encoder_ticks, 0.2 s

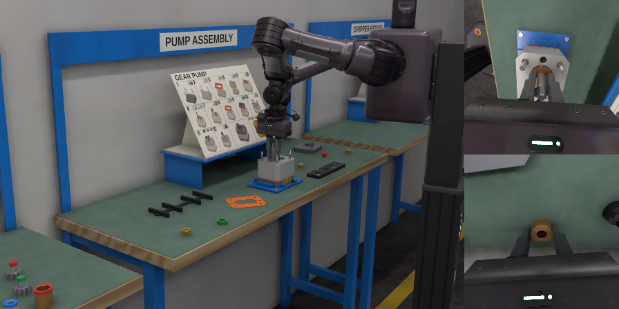R joints 88 39 -119 55 -54 11 117, 632 -378 873, 17 -2 -98, 8 100 0, 38. L joints 107 26 -120 109 -64 7 71, 429 93 956, 0 0 -100, 98 -18 0, 19. Torso joints 790. Base. Camera -281 1793 1444, 44 -86 -26, -89 -46 1
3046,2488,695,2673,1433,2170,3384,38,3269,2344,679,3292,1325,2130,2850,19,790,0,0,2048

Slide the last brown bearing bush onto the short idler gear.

3046,2488,695,2674,1433,2169,3384,22,3265,2344,677,3291,1327,2126,2850,19,790,0,0,2048
